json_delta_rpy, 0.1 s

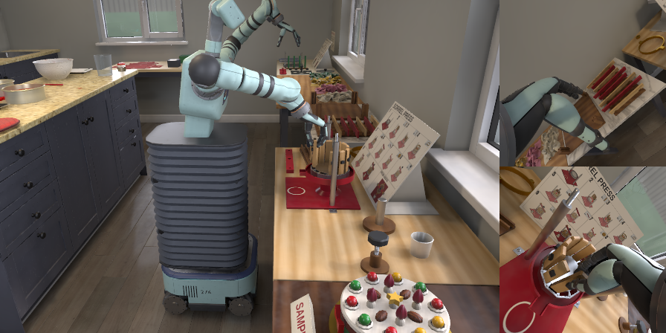R 452 -375 187, 0 -1 -100, 100 1 0, 5, tips 13 30 105, 18 47 105, 4 48 105. L 378 415 429, 0 0 -100, -100 0 0, 81, tips 13 10 103, 18 -89 104, 3 -90 105. Base. Camera 322 -1637 629, -7 92 -39, 100 6 -2

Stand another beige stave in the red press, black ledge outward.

{"right": {"position": {"x": 0.2, "y": 0.3, "z": -2.0}, "grip": 0.00}}
